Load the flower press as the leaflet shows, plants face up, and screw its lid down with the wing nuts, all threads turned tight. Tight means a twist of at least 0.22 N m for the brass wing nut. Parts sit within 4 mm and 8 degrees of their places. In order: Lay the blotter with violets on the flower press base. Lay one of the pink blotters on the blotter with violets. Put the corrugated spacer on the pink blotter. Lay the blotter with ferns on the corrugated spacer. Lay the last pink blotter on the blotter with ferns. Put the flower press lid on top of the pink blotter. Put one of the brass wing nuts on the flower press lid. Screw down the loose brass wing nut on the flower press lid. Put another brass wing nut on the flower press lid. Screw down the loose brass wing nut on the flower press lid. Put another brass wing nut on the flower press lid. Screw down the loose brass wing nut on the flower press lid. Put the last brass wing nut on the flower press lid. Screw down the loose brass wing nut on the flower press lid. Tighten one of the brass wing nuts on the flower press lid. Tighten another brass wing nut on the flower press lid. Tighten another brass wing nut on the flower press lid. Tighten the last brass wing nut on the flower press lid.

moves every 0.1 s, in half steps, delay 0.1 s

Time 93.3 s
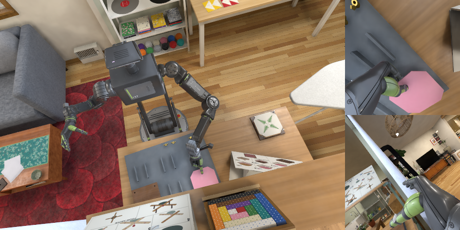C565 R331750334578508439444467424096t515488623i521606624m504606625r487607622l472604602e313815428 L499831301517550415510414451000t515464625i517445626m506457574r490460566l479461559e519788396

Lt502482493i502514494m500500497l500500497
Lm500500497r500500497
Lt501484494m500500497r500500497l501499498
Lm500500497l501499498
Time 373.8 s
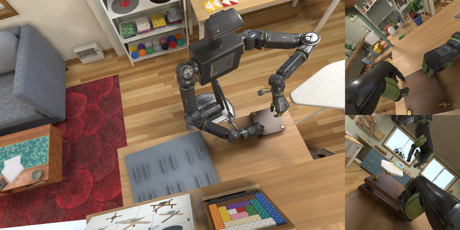C565 R597827367557579520575439527000t521544580i517551625m506544574r490540567l478538560e490815387 L614798379500600500458500591011t515472624i515436626m506457574r490460566l478461559e657741459

L542524471500430500500
L544536472500430500500
L544546472500430500500
L543554474500436500500e474530448
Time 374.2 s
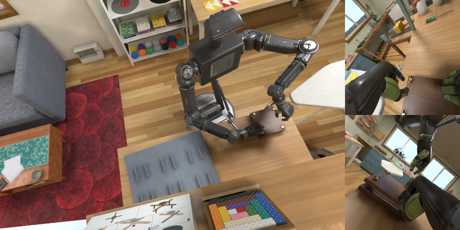C565 R596827367557579520575439527000t521544580i517551625m506544574r490540567l478538560e490815387 L623805372500600500418500557011t515472624i515436626m506457574r490460566l478461559e652742448

L536556477500446500500e475526456
L529548482500458500500
L520538489500468500500
L510520494498484499500
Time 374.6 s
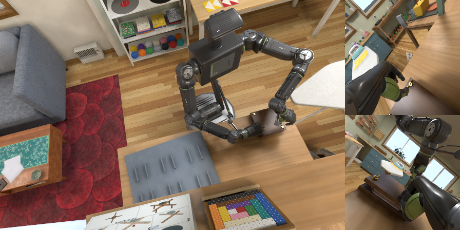C565 R596827367557579520575439527000t521544580i517551625m506544574r490540567l478538560e490815387 L631817367500600500402500521011t515472624i515436626m506457574r490460566l478461559e646750437

hold
L499498502500500500500
L499498502
L499500502500502500500t500501500i499498500
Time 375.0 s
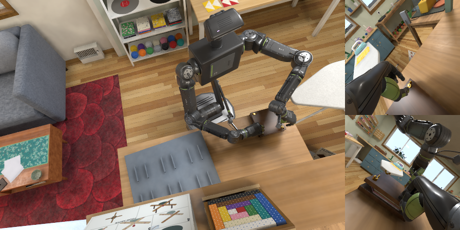C565 R596827367557579520575439527000t521544580i517551625m506544574r490540567l478538560e490815387 L631818367500600500402500519011t515472624i515436626m506457574r490460566l478461559e646750436

L499504502500512500500
L500512504500518500500
L501522505500514500500i500499500
L500528504
